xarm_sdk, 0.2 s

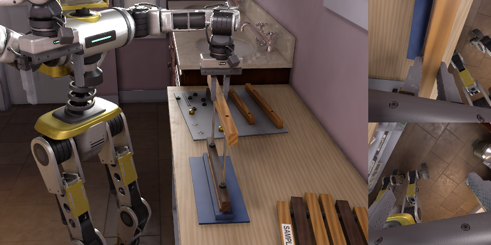R 336 -322 437, 0 0 -100, 0 -100 0, 110. L 453 129 301, -1 1 -100, -74 -68 0, 22. Base. Camera 1054 -799 778, -55 70 -46, 78 62 1
right.set_servo_cartesian([335.8, -321.8, 437.5, -180.0, 0.0, 0.0])
right.set_gripper_position(850)
left.set_servo_cartesian([452.7, 128.8, 301.3, 180.0, 0.5, -47.5])
left.set_gripper_position(170)
base.move(0.0, 0.0, 0.0)

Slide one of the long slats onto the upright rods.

right.set_servo_cartesian([335.7, -321.8, 437.3, -179.9, 0.0, 0.0])
left.set_servo_cartesian([453.1, 128.8, 296.6, 180.0, 0.4, -47.5])
left.set_gripper_position(124)
